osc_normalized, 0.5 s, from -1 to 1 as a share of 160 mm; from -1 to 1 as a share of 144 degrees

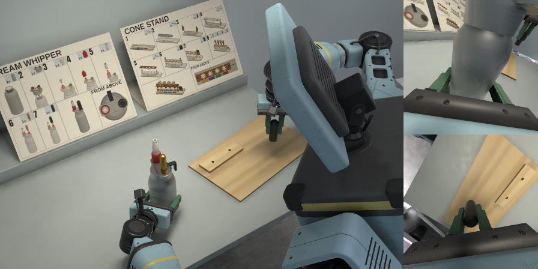R 356 -374 142, 1 0 -100, 93 36 1, 26. L 583 -51 67, 7 -97 -24, -100 -7 0, 76. Base. Camera 24 937 1227, 31 -71 -64, -92 -39 -2

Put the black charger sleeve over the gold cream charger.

[0.399, 0.679, 0.406, -0.003, 0.001, 0.233, 1.00, 0.000, 0.000, 0.000, 0.000, 0.000, 0.000, -0.21, 0.000, 0.000, 0.000]
